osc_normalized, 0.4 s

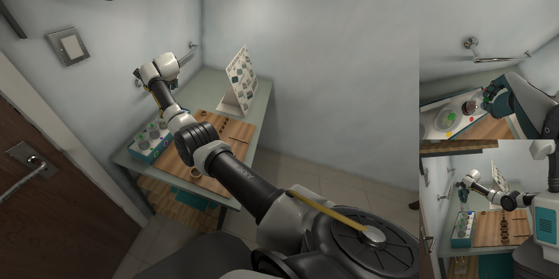R 755 -186 195, 6 -1 -100, 98 -21 6, 6, tips 15 35 124, 24 56 125, 6 56 125, -10 43 56, -22 42 51. Base. Head -28 45. Camera 90 -41 623, 58 -33 -74, -47 -88 2

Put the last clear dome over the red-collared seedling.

[0.002, -0.001, -0.221, 0.000, 0.000, 0.000, 1.00, 0.000, 0.000, 0.000, 0.000, 0.000, 0.000, 0.000, 0.000, 0.000, 0.000, 0.000, 0.000, 0.000, 0.000, 0.000, 0.000, 0.000, 0.000, 0.000, 0.000]
